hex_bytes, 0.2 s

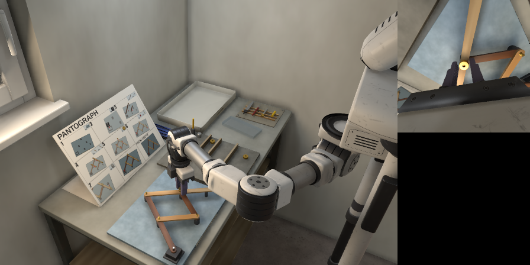R -56 866 859, 0 100 -1, 49 -1 -87, 28. Camera 928, 0 59 81, 100 -1 0

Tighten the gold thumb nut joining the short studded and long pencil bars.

8027FE80080D7EB2AEBF4
